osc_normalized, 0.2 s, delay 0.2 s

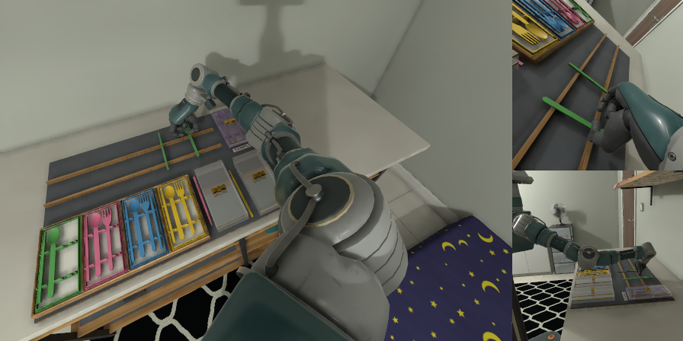R 620 -376 44, 2 5 -100, 50 87 6, 6, tips 18 32 106, 18 63 108, 7 44 74, -10 40 66, -22 39 59. Base. Head -56 55. Camera 94 -65 609, 32 -47 -82, -83 -56 0

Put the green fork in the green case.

[0.001, -0.045, -0.012, 0.000, 0.000, 0.000, 0.86, 0.000, 0.000, 0.000, 0.000, 0.000, 0.000, 0.000, 0.000, 0.000, 0.000, 0.000, 0.000, 0.000, 0.000, 0.000, 0.000, 0.000, 0.000, 0.000, 0.000]
